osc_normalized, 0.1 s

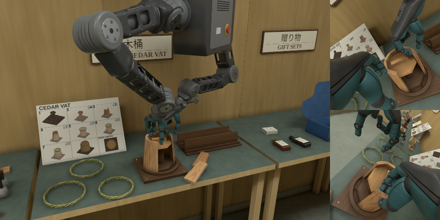R 90 101 179, -5 -5 -100, 66 74 -7, 18, tips 15 30 124, 23 63 125, 5 63 125, -10 42 57. L 81 247 216, 0 -2 -100, -86 51 -1, 68, tips 15 -5 124, 24 -88 125, 6 -89 125, -10 -40 66. Base. Camera -464 1096 692, 48 -81 -33, -86 -51 -1

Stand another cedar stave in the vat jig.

[0.000, -0.001, 0.007, 0.000, 0.000, 0.000, 0.59, 0.000, 0.000, 0.000, 0.000, 0.000, 0.000, 0.000, 0.000, 0.000, 0.000, 0.002, 0.016, -0.109, -0.095, -0.032, -0.009, 0.001, 0.069, -0.43, 0.000, 0.000, 0.000, 0.000, 0.000, 0.000, 0.000, 0.000, 0.000, 0.000, 0.000, 0.000, 0.000, 0.000, 0.000]
